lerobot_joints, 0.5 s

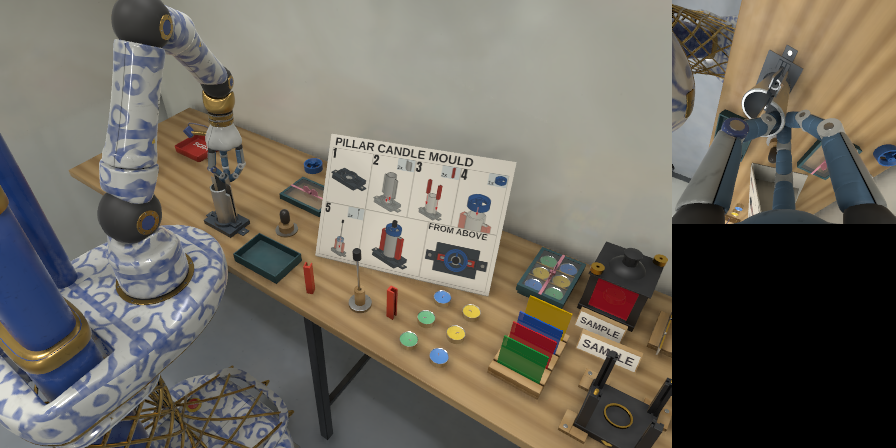R joints -3 21 21 119 -6 48 31, 391 137 135, -12 0 -99, 99 -6 -12, 1, tips 0 -9 146, 7 4 145, -7 4 145. Torso joints 519. Base. Camera -268 -789 885, 58 50 -65, 62 -79 -5
{"j1.pos": -2.9, "j2.pos": 20.6, "j3.pos": 20.8, "j4.pos": 119.3, "j5.pos": -6.3, "j6.pos": 48.2, "j7.pos": 30.5, "grip.pos": 0, "thumb_x.pos": 0.0, "thumb_y.pos": -9.4, "thumb_z.pos": 146.1, "index_x.pos": 7.0, "index_y.pos": 3.9, "index_z.pos": 145.0, "middle_x.pos": -6.5, "middle_y.pos": 3.8, "middle_z.pos": 145.2, "t1.pos": 518.7, "forward.pos": 0.0, "left.pos": 0.0, "turn_left.pos": 0.0}

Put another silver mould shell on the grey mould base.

{"j1.pos": -2.9, "j2.pos": 20.4, "j3.pos": 20.8, "j4.pos": 123.1, "j5.pos": -5.9, "j6.pos": 43.7, "j7.pos": 31.1, "grip.pos": 0, "thumb_x.pos": 0.0, "thumb_y.pos": 2.5, "thumb_z.pos": 139.1, "index_x.pos": 2.5, "index_y.pos": -4.0, "index_z.pos": 141.0, "middle_x.pos": -0.4, "middle_y.pos": -5.9, "middle_z.pos": 139.2, "t1.pos": 518.7, "forward.pos": 0.1, "left.pos": -0.1, "turn_left.pos": 0.0}
